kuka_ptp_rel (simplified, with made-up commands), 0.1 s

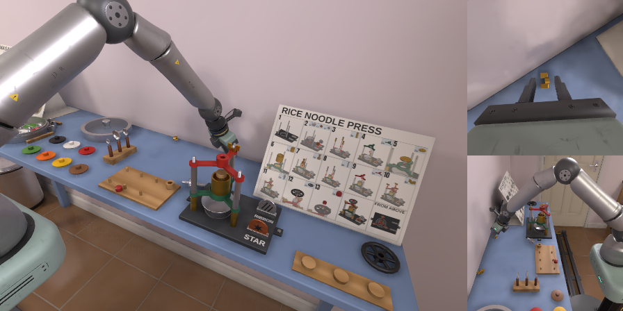R joints 13 49 -7 89 2 15 9, 687 -222 30, 42 -21 -88, -45 -89 0, 38. Torso joints 517. Base. Camera -41 -518 490, 80 31 -51, 41 -91 9

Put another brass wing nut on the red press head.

PTP_REL {A1 0.07, A2 0.62, A3 0.06, A4 -0.10, A5 0.03, A6 -0.49, A7 0.00}
